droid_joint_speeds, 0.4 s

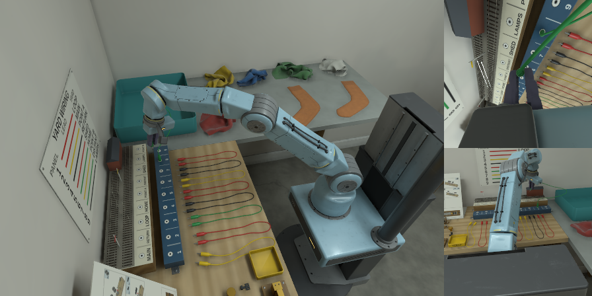R joints 12 47 -19 50 -3 86 7, 716 -216 179, 26 1 -96, -83 -50 -24, 10. Torso joints 449. Base. Camera 620 565 865, -15 -71 -69, -98 20 0

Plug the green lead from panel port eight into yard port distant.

[-0.02, -0.16, 0.42, 0.35, 0.09, -0.83, -1.04, 0.99, 0.000, 0.000, 0.000, 0.000]
